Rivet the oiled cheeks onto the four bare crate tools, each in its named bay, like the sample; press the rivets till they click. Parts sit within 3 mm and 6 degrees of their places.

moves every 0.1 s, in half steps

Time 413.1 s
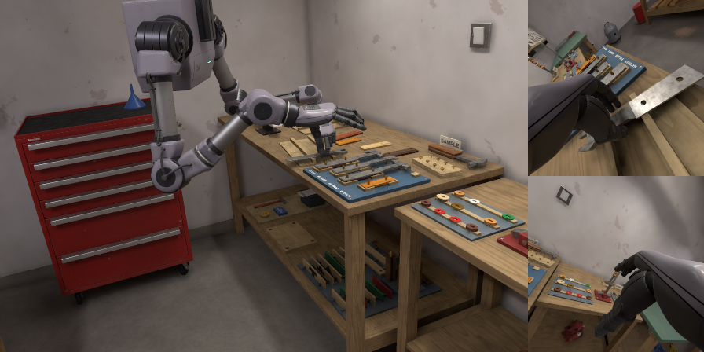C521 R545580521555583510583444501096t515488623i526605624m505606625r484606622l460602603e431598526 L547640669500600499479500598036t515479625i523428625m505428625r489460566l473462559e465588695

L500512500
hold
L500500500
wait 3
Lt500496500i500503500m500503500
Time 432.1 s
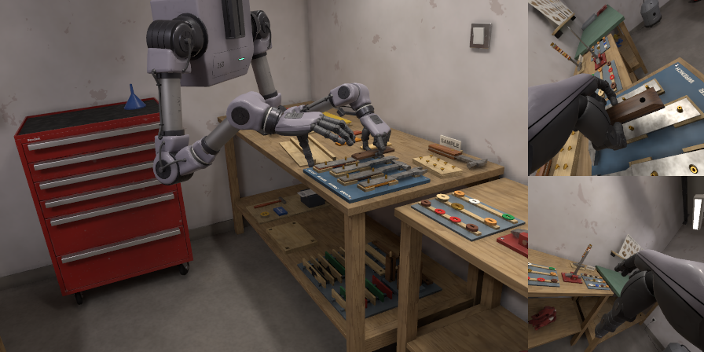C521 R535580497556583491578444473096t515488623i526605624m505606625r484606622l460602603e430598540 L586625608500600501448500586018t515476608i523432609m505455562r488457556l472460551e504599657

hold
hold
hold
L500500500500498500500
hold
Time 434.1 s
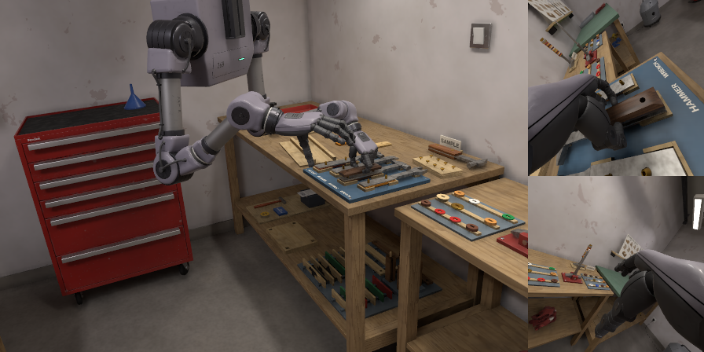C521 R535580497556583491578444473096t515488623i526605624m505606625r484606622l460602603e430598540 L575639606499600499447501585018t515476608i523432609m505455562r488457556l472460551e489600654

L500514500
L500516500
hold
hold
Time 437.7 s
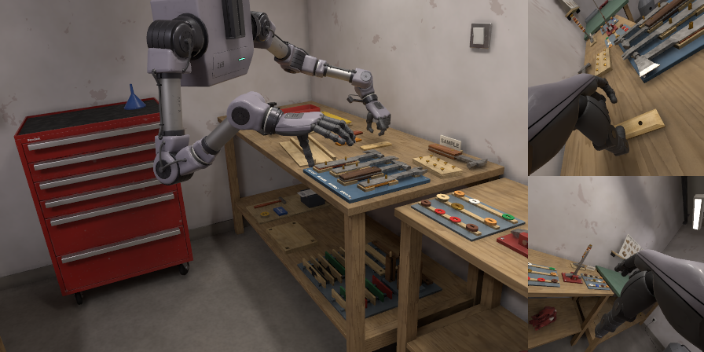C521 R535580497556583491578444473096t515488623i526605624m505606625r484606622l460602603e430598540 L610635698500600499454501589028t516483609i524424610m505457574r489460566l473462559e527555721

L503514512
hold
L500500500
hold
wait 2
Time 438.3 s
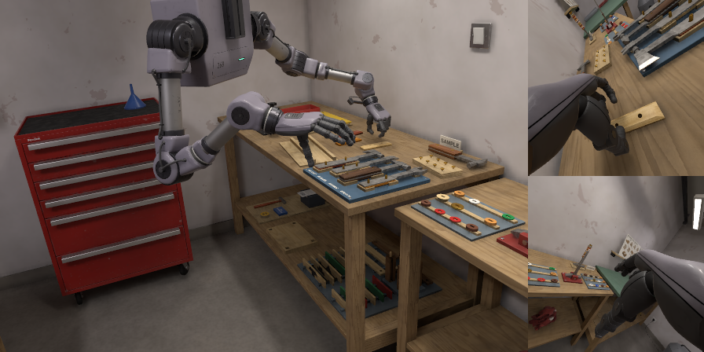C521 R535580497556583491578444473096t515488623i526605624m505606625r484606622l460602603e430598540 L610637700500600500454500589028t516483609i524424610m505457574r489460566l473462559e528556719

hold
hold
L500520500
L501542502
L501554497
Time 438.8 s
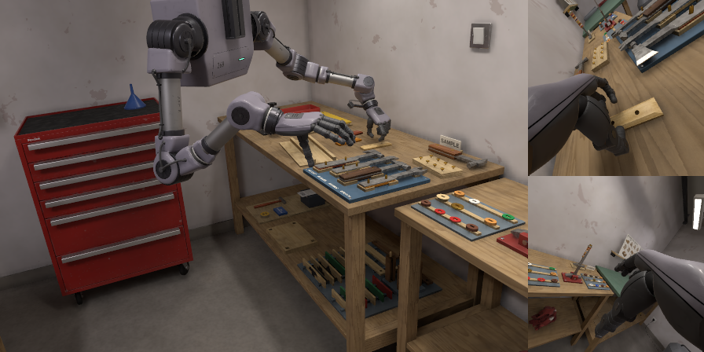C521 R535580497556583491578444473096t515488623i526605624m505606625r484606622l460602603e430598540 L610643700500600500454500589028t516483609i524424610m505457574r489460566l473462559e529560716

L501550497
L502540499
L501526502502500499500
L501512502
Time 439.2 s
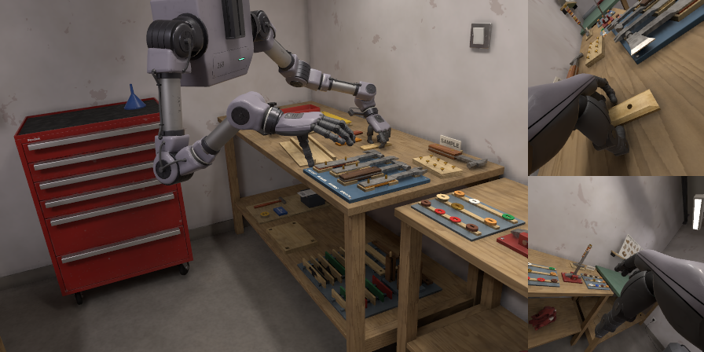C521 R535580497556583491578444473096t515488623i526605624m505606625r484606622l460602603e430598540 L611650700500600500454500589028t516483609i524424610m505457574r489460566l473462559e531566710

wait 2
Lt500497500i500502500
L498502501t500493500i500505500
Li499508500
Li500505500
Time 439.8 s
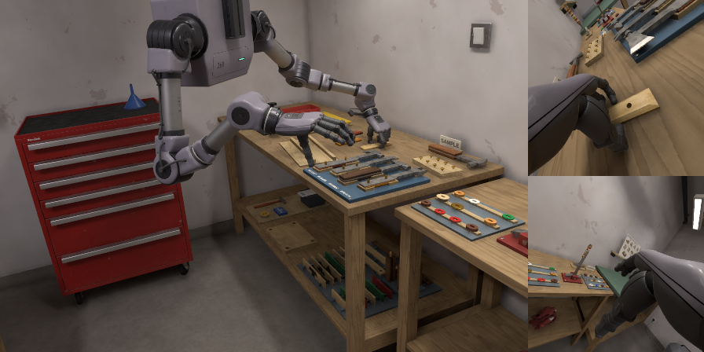C521 R535580497556583491578444473096t515488623i526605624m505606625r484606622l460602603e430598540 L611650700500600500454500589020t516478608i523429609m505457574r489460566l473462559e531566710

Lt500499500
Lt500496498i499505498m500500499r500500499l500500499
Lt501489496i499511495m500500497r500500497l500500497
L499502498t502484494i499516492
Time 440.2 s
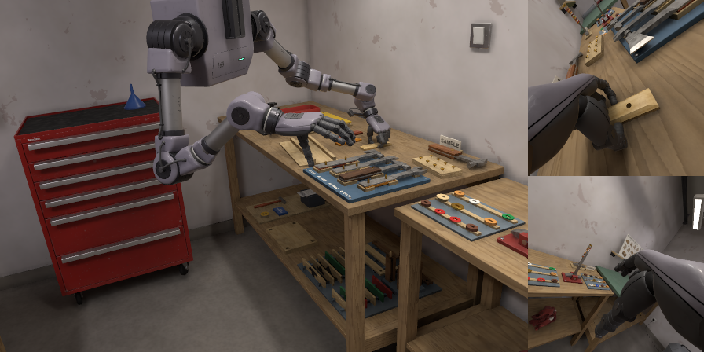C521 R535580497556583491578444473096t515488623i526605624m505606625r484606622l460602603e430598540 L610650700500600500454500589018t515477608i523431609m505456573r489460565l473462558e531566709

Li499515493m500500497r500500497
Lt502483495i499517493m500500497r500500497l500500498
L500502500m500500497l500500498
Lm500500497r500500497l500500498
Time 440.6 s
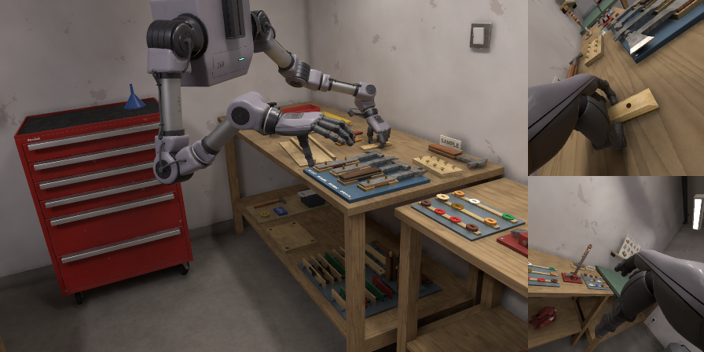C521 R535580497556583491578444473096t515488623i526605624m505606625r484606622l460602603e430598540 L611650700500600500454500589017t515476608i523431609m505456569r489459561l473462555e531566709

L500504500m500500497l500499498
Li499517492m500500497r500499497l500499498
hold
Lm500500497r500499498l500499498
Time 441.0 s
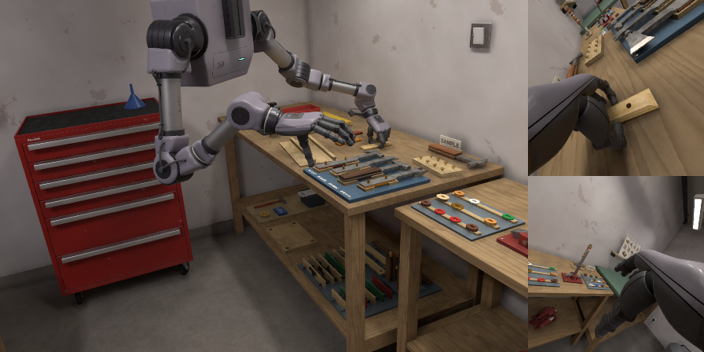C521 R535580497556583491578444473096t515488623i526605624m505606625r484606622l460602603e430598540 L611650700500600500454500589017t515476608i523431609m505456565r488459558l473461553e531566709

hold
L500498500
L500486500m500499499r500499499l500499499
L500466500
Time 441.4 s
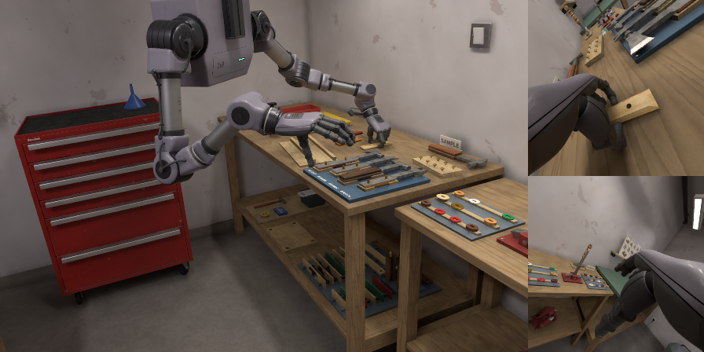C521 R535580497556583491578444473096t515488623i526605624m505606625r484606622l460602603e430598540 L611649700500600500454500589017t515476608i523431609m505456563r488458556l472460551e530566710

L499436498
L496412491
L486404471
L475416447498498501500
